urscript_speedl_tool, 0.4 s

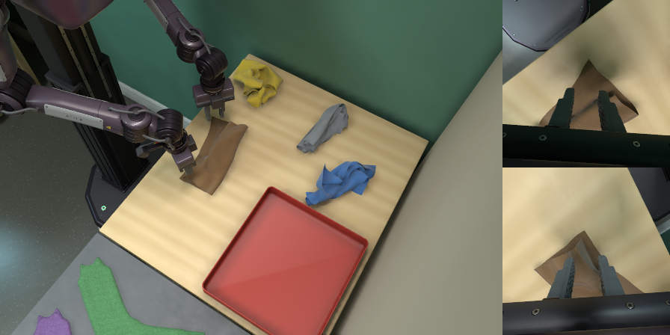R -160 1100 612, 9 100 4, -45 1 89, 30. L -87 1100 788, -1 100 -7, 95 3 31, 30. Base. Camera 1957, 2 88 48, 100 -2 0

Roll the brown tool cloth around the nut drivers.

speedl(in_tool([-0.001, 0.015, 0.006, 0.05, 0.02, 0.64]), a=5) # right
rq_move(186) # right
speedl(in_tool([0.001, -0.008, 0.005, -0.03, 0.02, -0.70]), a=5) # left
rq_move(185) # left
set_base([0.000, 0.000, 0.000])
